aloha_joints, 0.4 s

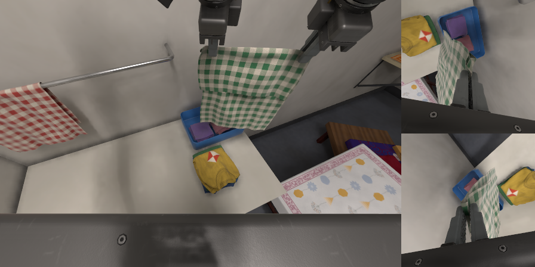R joints 152 33 -117 122 -72 25 91, 471 -247 575, 38 -5 -92, -92 10 -38, 9. L joints 142 -2 -105 95 -68 28 93, 495 -30 575, 38 -4 -92, 92 -11 38, 3. Torso joints 855. Base. Head 0 56. Camera 121 0 759, 56 0 -83, 0 -100 0
[2.478, -0.043, -1.834, 1.653, -1.189, 0.484, 1.624, 0.02, 2.647, 0.574, -2.044, 2.133, -1.258, 0.435, 1.584, 0.08, 0.855, 0.000, 0.000, 0.000, 0.001, 0.977]

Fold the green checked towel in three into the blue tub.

[2.428, -0.067, -1.873, 1.612, -1.214, 0.474, 1.675, 0.05, 2.543, 0.563, -2.069, 2.026, -1.215, 0.383, 1.413, 0.05, 0.855, 0.000, 0.000, 0.000, 0.000, 0.977]
